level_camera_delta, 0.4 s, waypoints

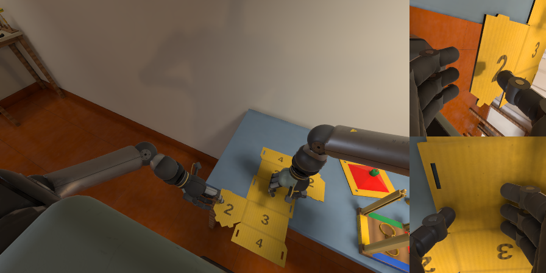R 295 673 287, 0 100 -1, -90 0 44, 47, tips 0 -33 145, 23 32 147, 0 32 147, -23 32 147. L 35 687 261, 69 70 -19, 67 -71 -19, 40, tips 0 30 145, 23 -28 147, 0 -28 147, -23 -28 147. Base. Camera 702, 0 77 64, 100 0 0

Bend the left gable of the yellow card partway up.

R500515499501501500499t500501500i500500500m500500500r500500500 L530499486500500501499t500500500i500501500m500501500r500501500 B500500500
